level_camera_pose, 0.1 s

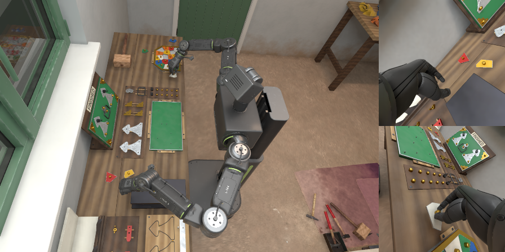R 30 1193 1274, 0 100 0, -73 1 -68, 1, tips 12 28 105, 13 47 106, 5 37 56, -8 34 50, -18 33 46. L -147 1110 412, 0 100 0, 99 0 -14, 10, tips 13 -24 105, 13 -56 105, 5 -36 62, -8 -34 56, -18 -33 50. Base. Camera 1251, 9 81 57, 99 -11 0
R507798568500600500427501432001t500500500i500500500m500500500r500500500l500500500 L463777353500600500599500486010t500500500i500500500m500500500r500500500l500500500 B500500500

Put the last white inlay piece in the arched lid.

R508798580500600500401500487000t501508498i501491497r499501500l500501500
